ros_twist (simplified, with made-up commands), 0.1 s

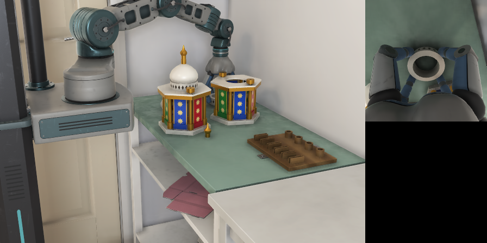R 611 325 788, 0 0 -100, 18 -98 0, 83, tips 0 -51 157, 51 0 158, 0 51 158, -51 0 157. Base. Camera -173 -1286 1304, 34 88 -33, 93 -37 -1

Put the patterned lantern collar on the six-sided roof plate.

twist: {linear: {x: 0.000, y: 0.001, z: 0.024}, angular: {x: 0.00, y: 0.00, z: 0.00}}
gripper: {position: 0.068}
thumb: {thumb_x: 0.000, thumb_y: 0.000, thumb_z: 0.000}
index: {index_x: 0.000, index_y: 0.000, index_z: 0.000}
middle: {middle_x: 0.000, middle_y: 0.000, middle_z: 0.000}
ring: {ring_x: 0.000, ring_y: 0.000, ring_z: 0.000}
cmd_vel: {linear: {x: 0.000, y: 0.000}, angular: {z: 0.00}}
